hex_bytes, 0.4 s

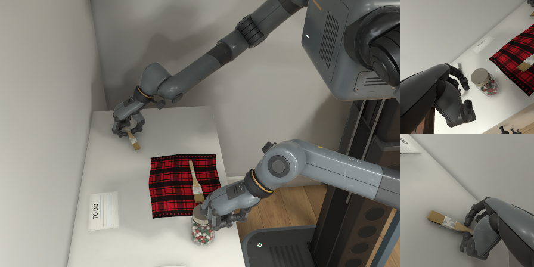R -223 851 1032, -1 100 1, -97 -1 -25, 4, tips 17 31 107, 25 57 109, 6 44 65, -13 41 58. L 66 745 594, 0 100 0, 99 0 10, 10, tips 18 -28 107, 26 -65 109, 6 -44 75, -13 -40 67. Camera 857, 1 63 77, 100 -1 0

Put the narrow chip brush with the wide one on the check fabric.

97F6BB6627FC8018E6FFF80080080080080080080080D7EE800800800800800800800800800E3E800800800800800800800800800800800800
